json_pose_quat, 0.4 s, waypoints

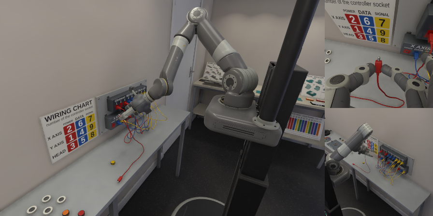R 587 152 1086, 71 22 -67, 19 -98 -12, 10, tips 0 -19 175, 30 94 176, 0 14 178, -30 94 177. Base. Camera 68 831 1523, 36 -84 -41, -91 -42 6
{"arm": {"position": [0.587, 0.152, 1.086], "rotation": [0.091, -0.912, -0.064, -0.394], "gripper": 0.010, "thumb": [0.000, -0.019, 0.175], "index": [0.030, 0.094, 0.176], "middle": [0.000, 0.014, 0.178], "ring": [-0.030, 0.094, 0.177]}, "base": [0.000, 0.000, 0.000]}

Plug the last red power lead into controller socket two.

{"arm": {"position": [0.624, 0.124, 1.133], "rotation": [-0.144, -0.913, -0.019, -0.380], "gripper": 0.000, "thumb": [0.000, -0.012, 0.173], "middle": [0.000, 0.003, 0.174]}}
